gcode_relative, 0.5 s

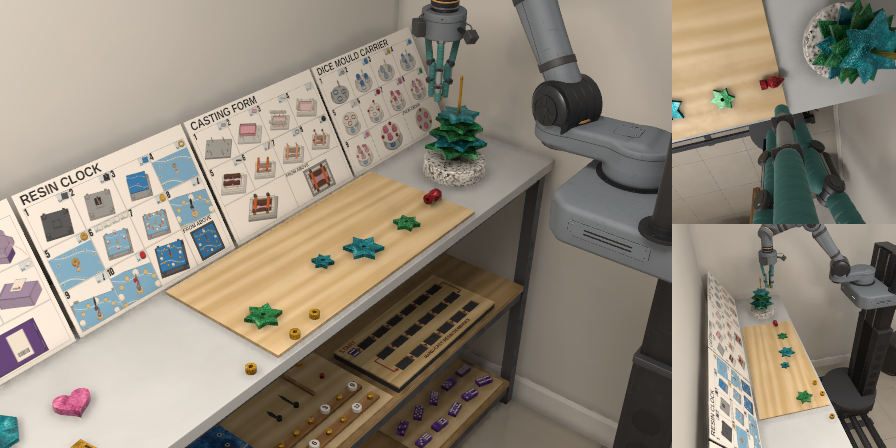R 587 -114 283, 0 1 -100, 49 -87 -1, 20. Base. Camera -415 1504 1075, 54 -66 -52, -78 -63 1

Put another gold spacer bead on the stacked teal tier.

G91 G1 X16.7 Y-84.9 Z35.8 A0.0 B0.0 C0.0 S15.6
